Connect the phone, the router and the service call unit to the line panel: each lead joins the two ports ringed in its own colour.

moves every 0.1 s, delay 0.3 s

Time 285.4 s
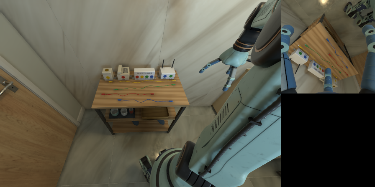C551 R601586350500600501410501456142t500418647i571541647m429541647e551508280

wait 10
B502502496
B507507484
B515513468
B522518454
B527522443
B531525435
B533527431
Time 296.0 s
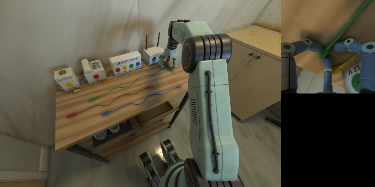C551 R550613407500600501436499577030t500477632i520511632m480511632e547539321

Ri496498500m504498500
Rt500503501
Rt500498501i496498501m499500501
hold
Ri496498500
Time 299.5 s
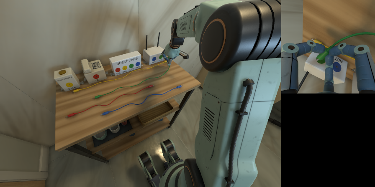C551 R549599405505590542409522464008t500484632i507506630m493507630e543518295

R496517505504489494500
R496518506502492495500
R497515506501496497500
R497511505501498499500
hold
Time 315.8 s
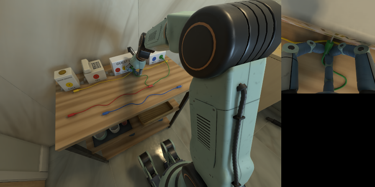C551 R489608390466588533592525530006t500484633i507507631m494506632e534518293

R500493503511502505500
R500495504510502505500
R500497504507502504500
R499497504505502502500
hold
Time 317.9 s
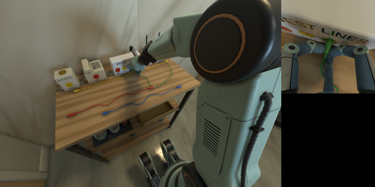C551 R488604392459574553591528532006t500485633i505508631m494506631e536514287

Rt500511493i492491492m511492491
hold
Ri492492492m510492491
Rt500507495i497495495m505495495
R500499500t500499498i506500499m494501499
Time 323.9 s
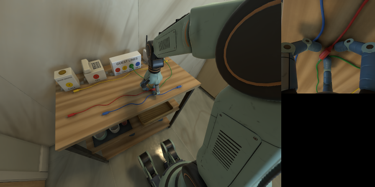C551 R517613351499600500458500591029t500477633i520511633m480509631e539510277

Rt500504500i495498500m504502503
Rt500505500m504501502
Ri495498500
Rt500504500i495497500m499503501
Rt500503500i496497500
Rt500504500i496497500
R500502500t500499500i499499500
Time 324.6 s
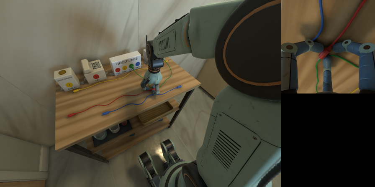C551 R517613351499600500458499591021t500482633i515509633m482508631e539510277

Rt500503497i495497496m505499499
Rt500507495i490494492m510496496
Rt500510493i487492489m513494493
R499500500t500509495i490493492m511494494
R499494500500499500500t500509495
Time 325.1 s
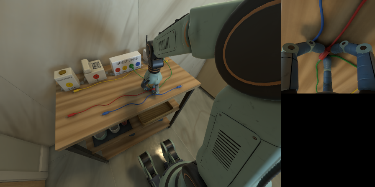C551 R517613351499600500458500591014t500484631i509507631m484508630e539510277

R499486500501498500500i493492494
R496479501502495500500
R493475503502491500500t500506497i497494497m502497498
R489476504503487500500
R486480504504484500500
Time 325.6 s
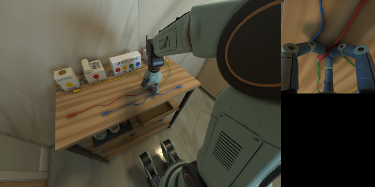C551 R517609351499600501456499590008t500485631i505507629m490508629e540509275

R485485505505483499500m502496498
R486490505505482499500
R485493505504482499500
R485494505505482499500
R485496505505482499500
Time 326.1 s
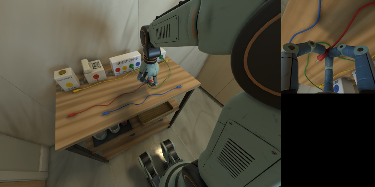C551 R510598353499600508433493574008t500485631i505507629m490508629e541508272

R485497504505483499500
R485498505505483498500
R485498505505482497500
R486499505505482497500
R486500504505483498500
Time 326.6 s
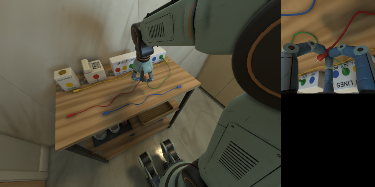C551 R502596356498599517412490547008t500485631i505507630m490508629e540508272

R485501504505483497500
R485501505506483496500
R485501505506483496500
R485502505505483496500
R485502505505483496500
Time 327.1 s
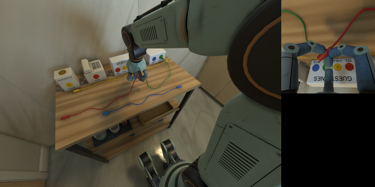C551 R493595359497597525401493514008t500485631i505507630m490508629e539509273

R485503506505483495500
R484504506506483495500
R484505507506483495500
R484505507506484494500
R484507507505484494500
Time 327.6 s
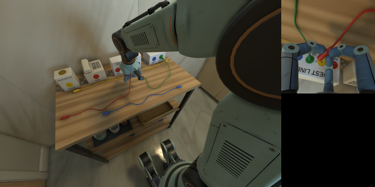C551 R485597362496594534402503481008t500485631i505507630m490508629e536510276

R483510508505484494500
R484513509505485494500
R485515510505488495500
R488517510504491496500
R492515508502494498500
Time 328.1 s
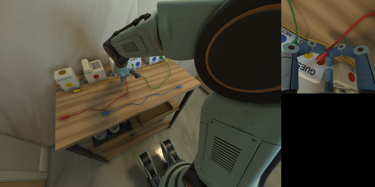C551 R475602368495590543415519451008t500485631i505507630m490508629e531513280

R495511506
R499506503
R500502501
hold
hold
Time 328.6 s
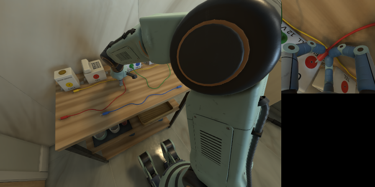C551 R471608371495589545421524444008t500485631i505507630m490508629e527516285

R498501505
R495501511500501500500
R494501513
R494501513
R495500510
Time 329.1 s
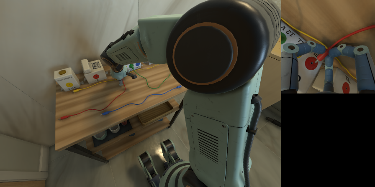C551 R470609374495589545420523444008t500485631i505507630m490508629e526517286

R496499507
R498498504
R499498502
R500497500503499501500
R499496499506499503500
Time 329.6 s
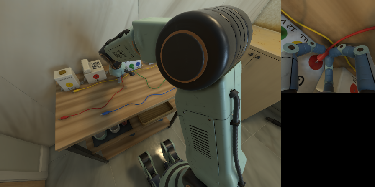C551 R468608379495589545420523445008t500485631i505507630m490508629e523519290

R499495499508499504500
R499495499509498505500
R499496500510498505500
R499496500510498505500
R499498501508498504500
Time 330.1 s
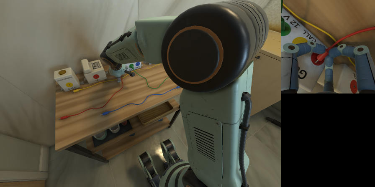C551 R467606379489583555420525446008t500485631i505507630m490508629e526517286

R499499501506499503500
hold
hold
hold
R503500497
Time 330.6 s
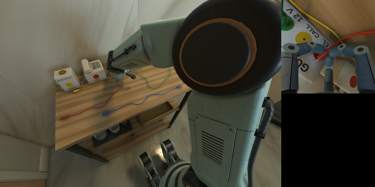C551 R466605379483574565419527447008t500485631i505507630m490508629e528515283

R505501493498500499500
R506502490496500497500
R506504489493500495500
R506506490490500494500
R505507492489500493500
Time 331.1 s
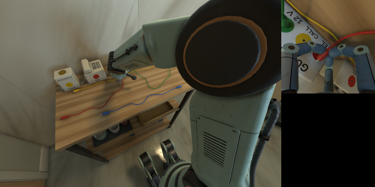C551 R469606376485577562420527446008t500485631i505507630m490508629e529514282

R504506494490500494500
R503505496492500495500
R502504498494500496500
R501502499496500498500
hold
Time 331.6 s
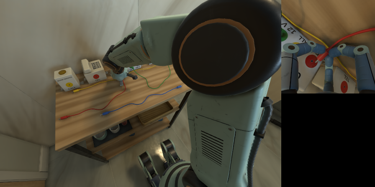C551 R471609372494588547423526441008t500485631i505507630m490508629e527515284

hold
hold
R497501506
R494501512
R492501515
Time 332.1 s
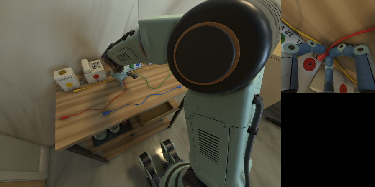C551 R471609372495589545423525441008t500485631i505507630m490508629e527516285

R493500513
R495500510
R497499507
R498498504
R499498502501500500500
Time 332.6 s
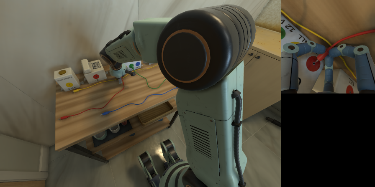C551 R468609378495589545423525441008t500485631i505507630m490508629e523519290

R500497500503500501500
R499495499506500503500t500507497i495492495m503495497
R499493499508499504500t500508496i494491494m504494496
R499492499510498505500t500509495i492491492m505493495
R498492500511498506500i491491491
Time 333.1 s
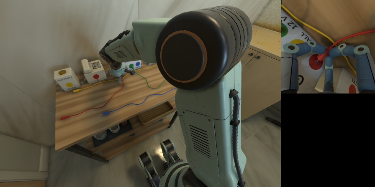C551 R468608379492586550423527442009t500485632i506507630m490508630e524519289

R497493501510498506500
R497495503508498505500t500511493i490492491
R496496503506498503500t500511492m502494497
R496497503504499502500m500496500
Ri488492489m499500502
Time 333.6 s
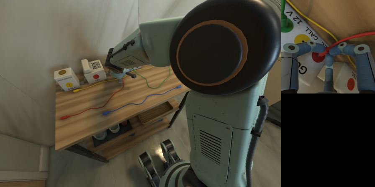C551 R467605379484576562422529445008t500484634i508507631m493506627e528515284

Rt500512493i487490490m503499500
hold
hold
Rt500512493i486489489m503498500
R496500504t500514491i483487486m505497498
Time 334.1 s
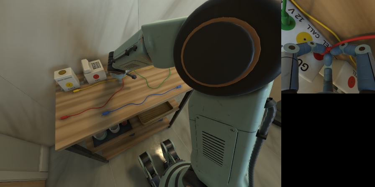C551 R467605379483574565421530446006t500486633i509509633m495503625e528515283

R494500507i483487485
R493500509t500515490i482486484m504498498
R491500511
R492500510t500514491m501499501
R491500511
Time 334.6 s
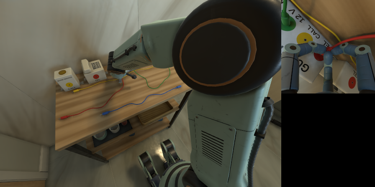C551 R467605381483574565421530446002t500487632i508511633m500500622e528515284

hold
Ri493485490m500502503
R498505500
R500505496
R501505494
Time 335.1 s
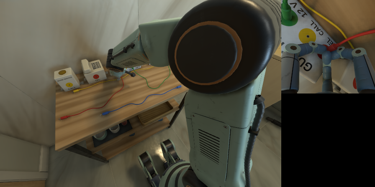C551 R465604383482574565422530446000t500488632i499509629m500497620e527516285

R501504493
R500503495t500515491i492487491m502504504
Rt500511494i494489494m499505507
R499504499t500508496i497492496m496507509
Rt500505497i501494498m493508510
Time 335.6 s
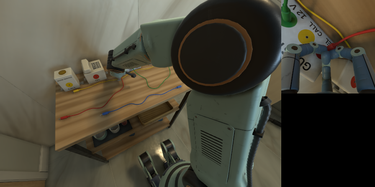C551 R466604381482574565422530445000t500490632i499506629m500496620e528515284

Rt500504497i502494498m492509510
Ri501494498
R500500500500500500500
Rt500505497
R500501501t500506497i499493497m494507509
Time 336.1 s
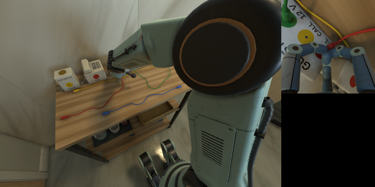C551 R466604381482574565422530445000t500490633i500507632m499497621e528515284

Rt500506496i497493496
Rt500507495i496492495m496505508
Rt500507495i495491495
Rt500506495i495494495
Rt500501497i501497497m492507509
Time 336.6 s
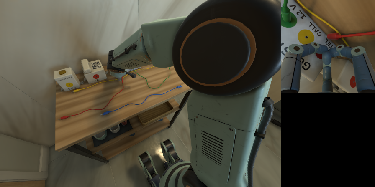C551 R467604381482574565422530445000t500491634i502507633m499498621e528515284

Rt500493499i510502499m487510511
Rt500489500i516503500m484512511
Ri512504500m485511510
Rt500495499i508502500
hold
Ri502500500
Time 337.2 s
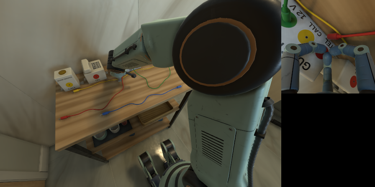C551 R467604381482574565422530445014t500483634i512508632m488506631e528515284

Rm498501501
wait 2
R500496498499501500500t500501500i499499500m500499500
R501491496498502501500
R503486495496504503500m501499500
R504484494494508506500
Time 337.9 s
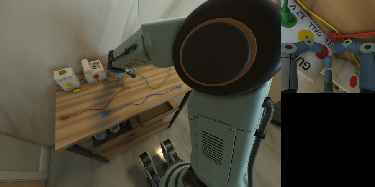C551 R467604380482574565422530445024t500480632i517510632m482510633e528515283

R504486494492511507500
R503489495491513508500
R503493496491514508500
R503496496491514508500
R503497496491515508500
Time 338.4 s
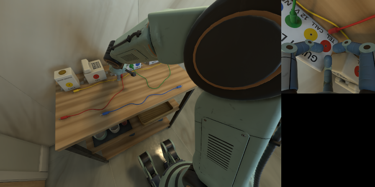C551 R468597377484579559413516454022t500481632i516509632m483509633e531513280

R503498497491515507500
R503500497491515507500
R503500498491515507500
R503500498491516506500
R502501497491516506500
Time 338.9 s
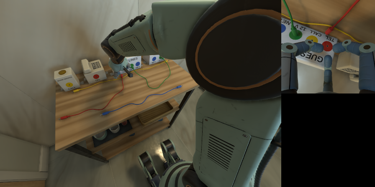C551 R470595375486586549402496479022t500481632i516509632m483509633e531513281

R502502497492516506500
R502502498492516505500
R502502498491516504500
R503502498491516504500
R503502499492517504500
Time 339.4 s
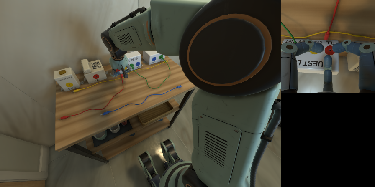C551 R471596373489592539402483511022t500481632i516509632m483509633e530514283

R502503499492517503500
R501503499492517503500
R501503499493517503500
R502503499493517502500
R502503500492517501500
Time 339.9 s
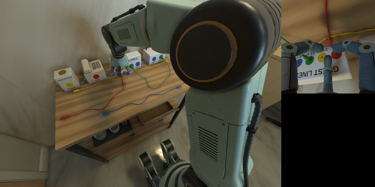C551 R473597371492597525414481547022t500481632i516509632m483509633e527517287

R501504501492517501500
R500504502493517501500
R499504503493517501500
R499504505493517500500
R498505507494514499500
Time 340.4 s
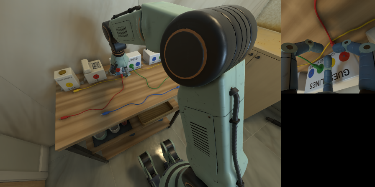C551 R473599371496599514432487572022t500481632i516509632m483509633e524521293

R496505508496511500500
R496505509498507500500
R496504508499503500500
R497502505500501500500
hold
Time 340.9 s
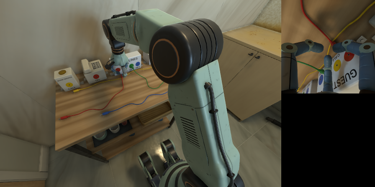C551 R472601374498600505454495588022t500481632i516509632m483509633e520527300

R500500500500500500500
hold
R500501500
R500505501
R500511502
R500518503
